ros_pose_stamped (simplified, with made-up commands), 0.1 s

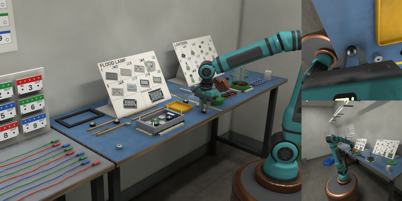R 431 210 14, 0 0 -100, 100 -4 0, 29. Base. Camera -501 1696 730, 62 -70 -36, -75 -66 1
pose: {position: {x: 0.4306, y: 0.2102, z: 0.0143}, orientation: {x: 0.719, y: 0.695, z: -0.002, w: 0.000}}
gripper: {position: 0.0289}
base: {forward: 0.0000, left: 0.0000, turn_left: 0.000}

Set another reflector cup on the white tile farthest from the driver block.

pose: {position: {x: 0.4301, y: 0.2107, z: 0.0342}, orientation: {x: 0.719, y: 0.695, z: -0.002, w: 0.000}}
gripper: {position: 0.0000}
base: {forward: 0.0000, left: -0.0001, turn_left: 0.000}
